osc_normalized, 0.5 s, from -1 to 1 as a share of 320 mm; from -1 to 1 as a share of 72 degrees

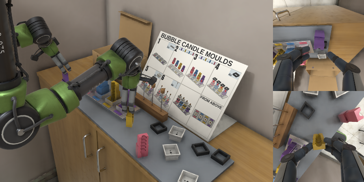R 442 -217 129, 0 -1 -100, -88 -48 0, 25, tips 0 -21 144, 12 22 146, -12 21 146. L 459 184 129, 41 -12 -91, 28 96 0, 46, tips 0 32 146, 12 -31 146, -12 -31 146. Base. Camera -136 -716 678, 65 54 -54, 65 -76 3

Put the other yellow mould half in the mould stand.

[0.155, 0.382, 0.069, 0.003, 0.000, 0.570, 0.84, 0.000, -0.004, 0.001, 0.000, 0.005, 0.003, 0.000, 0.000, 0.000, 0.000, 0.000, 0.000, 0.000, 0.000, 0.000, 0.28, 0.000, 0.000, 0.000, 0.000, 0.000, 0.000, 0.000, 0.000, 0.000, 0.000, 0.000, 0.000]
